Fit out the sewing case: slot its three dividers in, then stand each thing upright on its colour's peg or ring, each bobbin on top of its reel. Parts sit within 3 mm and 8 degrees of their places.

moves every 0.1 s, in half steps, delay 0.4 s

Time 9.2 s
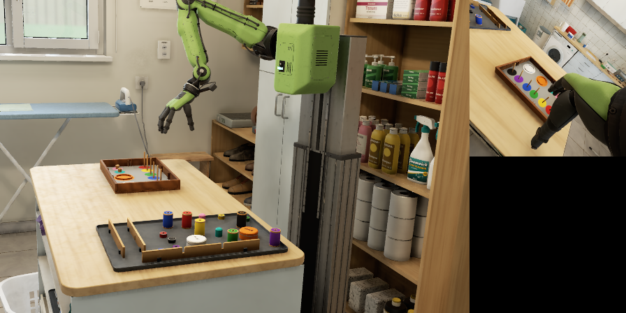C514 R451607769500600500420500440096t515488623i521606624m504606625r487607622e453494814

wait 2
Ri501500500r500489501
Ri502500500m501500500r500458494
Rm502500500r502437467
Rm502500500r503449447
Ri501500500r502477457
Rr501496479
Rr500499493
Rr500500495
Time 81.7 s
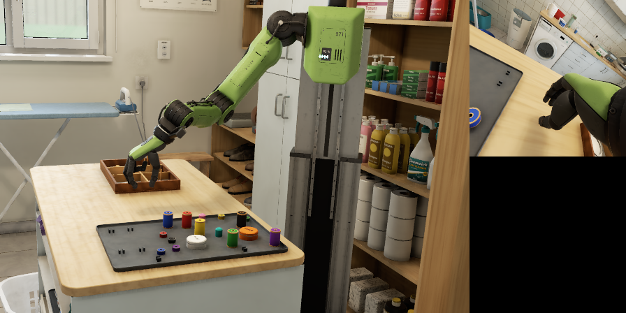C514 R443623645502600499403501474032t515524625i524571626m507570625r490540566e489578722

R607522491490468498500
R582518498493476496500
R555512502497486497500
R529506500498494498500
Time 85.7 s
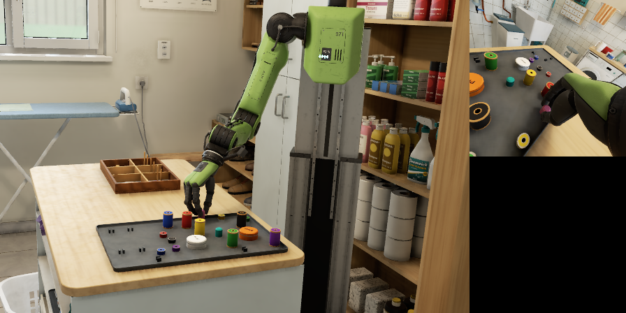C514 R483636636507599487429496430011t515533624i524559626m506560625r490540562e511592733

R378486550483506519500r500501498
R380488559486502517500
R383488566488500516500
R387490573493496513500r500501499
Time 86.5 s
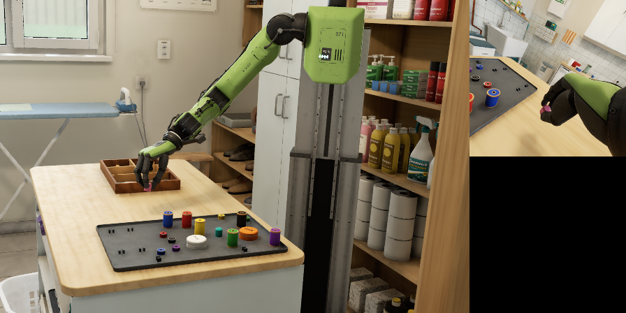C514 R440624651484594468426467441011t515533624i524559626m506560625r490541557e483575753

R416494598508486500500
R425496606509486496500
R434496612512488494500
R442496618512490492500
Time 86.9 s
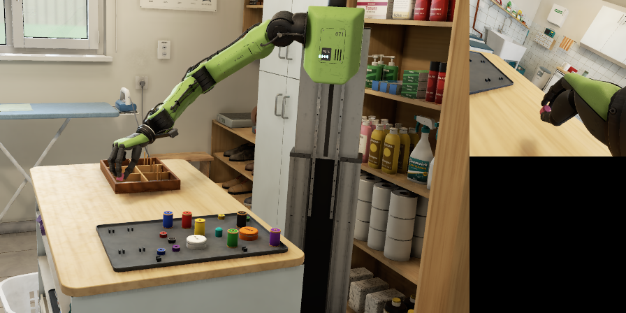C514 R417622669481592465434462435011t515533624i524559626m506560625r490542556e470557763

R454496623512492491500
R465498625513496489500
R476498626511500488500
R489502629511502488500
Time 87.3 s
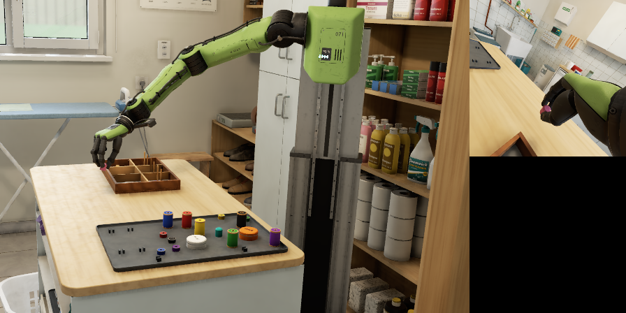C514 R400621692487595470440468426011t515533624i523559626m506560625r489544555e463542766

R501506631511502488500
R511508632511504486500
R518510627509506486500
R522512610507508487500
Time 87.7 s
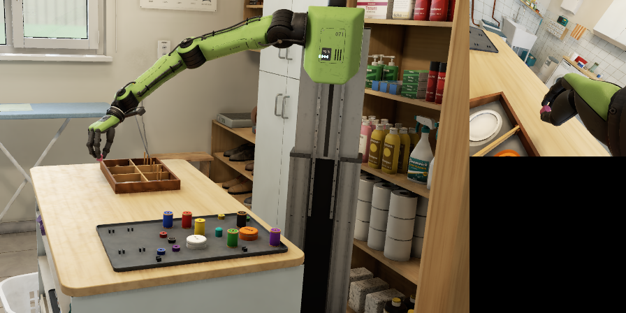C514 R392621719496597478441480422011t515533624i523559626m506560625r489544555e462537768

R521516589507512489500
R513532550503522495500
R506548518500530498500
R502548500500530500500
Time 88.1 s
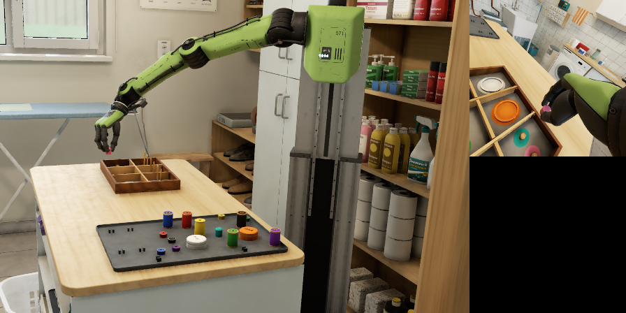C514 R394622748504599485437491423011t515533624i523559626m506560625r489544555e465538773

R500536498500522500500
R500522498500512500500
hold
hold
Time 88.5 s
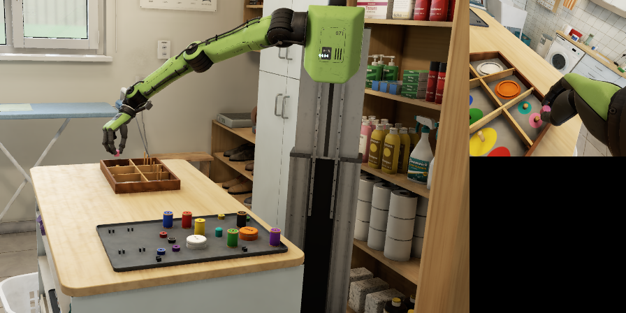C514 R397629760507599487426496433011t515533624i523559626m506560625r489544555e468542777

R500498500
hold
hold
hold
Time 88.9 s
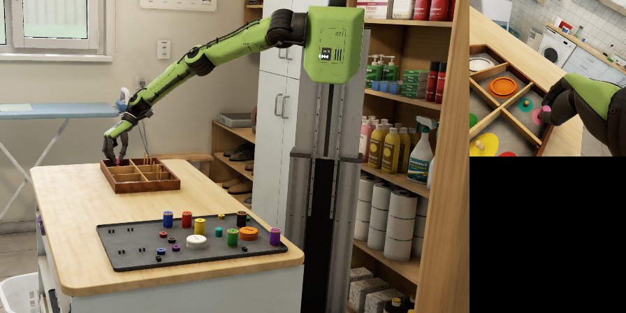C514 R397634760506599486419496442011t515533624i523559626m506560625r489544555e469544778

R502500500
R504502501498496502500
R504502501498494502500
R504504501498496502500
R504506501
R504510501500502502500
R502512500500506502500
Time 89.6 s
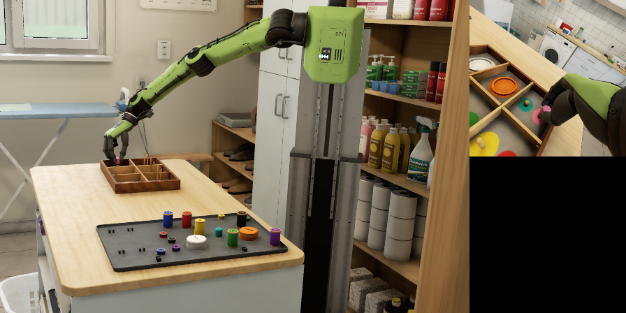C514 R397635760505599485420495440011t515533624i523559626m506560625r489544555e470545778

R500512500500510500500
R500516500500512500500
R500516500500510500500
R502510498500506500500
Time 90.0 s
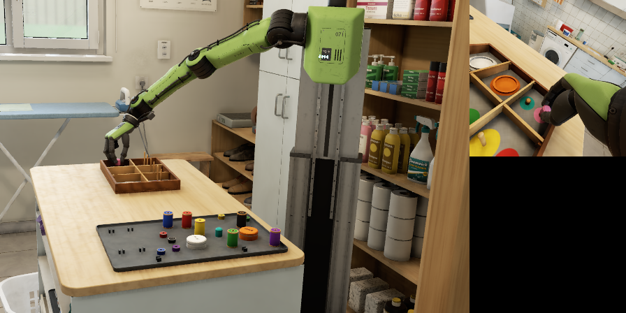C514 R398636760504599484420494440011t515533624i523559626m506560625r489544555e470547778

hold
R500500500
hold
Rt501507498i499495498m500498499
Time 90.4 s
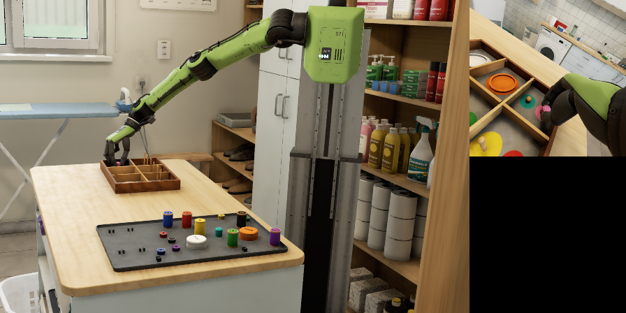C514 R398639760502599484416493447011t515533624i523559626m506560625r489544555e471549778

Rt500502500i500498500m500499500
R500498500t500499500i500501500m500501500
Rt500498500i500502500m500502500
R500496500t500497500i500503500m500503500
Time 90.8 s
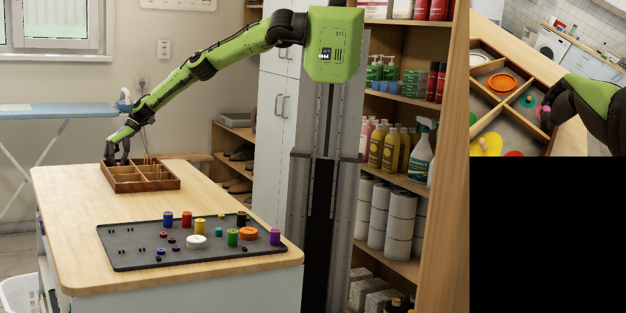C514 R398640760502599484415493447011t515533624i523559626m506560625r489544555e472549778

R500484500500492498500t500496500i500504500m500504500
R498466498500480498500t500489500i500512500m500512500r500498504
R495438495500464498500t501489499i500512499m500511500r500499505
R492422480500454500500r500499505
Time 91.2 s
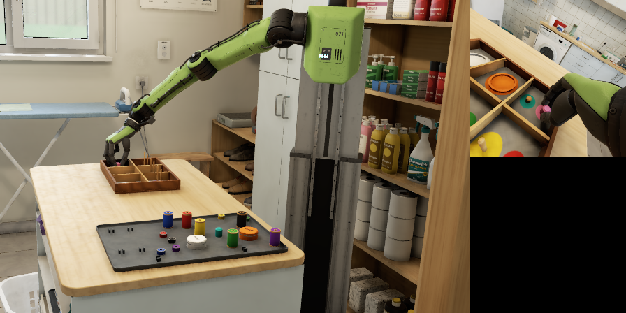C514 R398639760503599484416494447015t514531625i524561626m506562625r489544555e472549778

R481444438496466507500r501499506
R468478396492486517500t500499500
R465494375489496520500r500499504
R466492369489498522500r500499502
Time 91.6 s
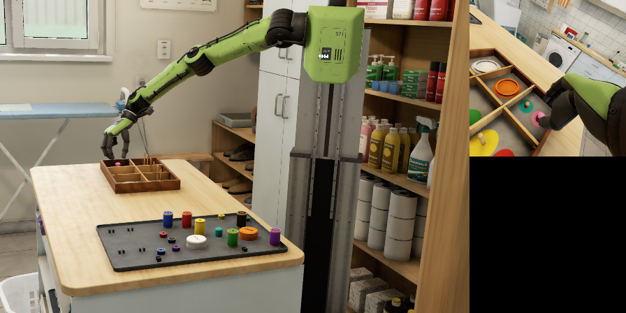C514 R397630759506599485427494432037t515521624i524573626m506573625r489542559e469544777

R475492367487500522500
R483492367487502522500
R495494368487506520500
R505496368487508520500
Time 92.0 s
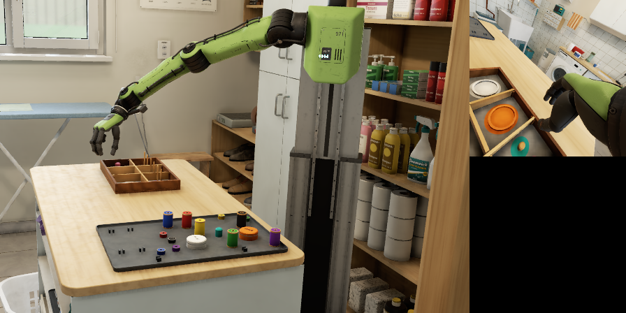C514 R391624737496598480437482425041t515519624i524575625m506574625r490541565e465541772

R518500369488510516500
R528502369489510512500
R540502370491510510500
R547502373494508507500
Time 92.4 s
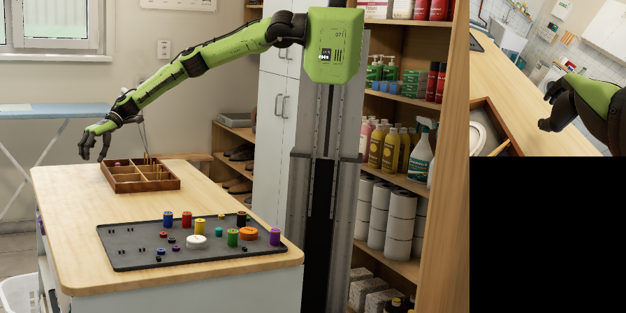C514 R388622708481594471439466429041t515519624i524575625m506574625r490540566e464545766

R557502377495506503500
R564502381496506499500
R573500385
R580500391501500496500
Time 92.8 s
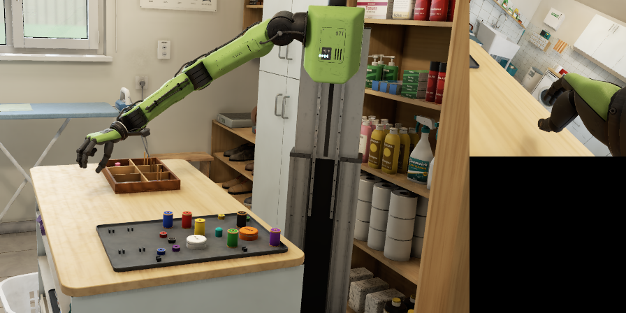C514 R394622679470589467437455436041t515519624i524575625m506574625r490540566e468556759

R585502396503498495500
R590502400503496495500
R595502405506494493500
R600502410508490494500
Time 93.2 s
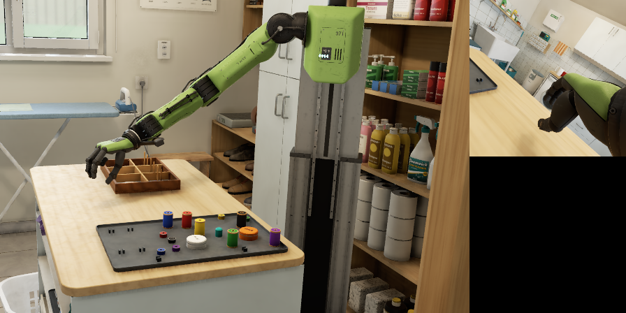C514 R409623654469589466435454439041t515519624i524575625m506574625r490540566e476568747

R607502416508488494500
R610502420508486492500
R613502425510484492500
R617504428512482494500
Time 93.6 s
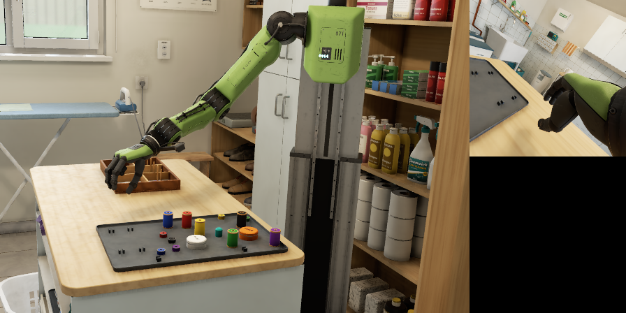C514 R429623633475592469435460435041t515519624i524575625m506574625r490540566e485577733

R622504433512478494500
R622504440512476494500
R625504446512474494500
R630504454513474495500
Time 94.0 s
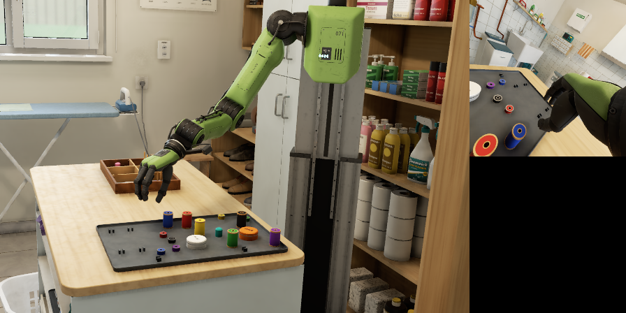C514 R453624617483595473441468426041t515519624i524575625m506574625r490540566e497583720

R632506460513472495500
R633508467513468497500
R635510475513466497500
R633510481513466497500
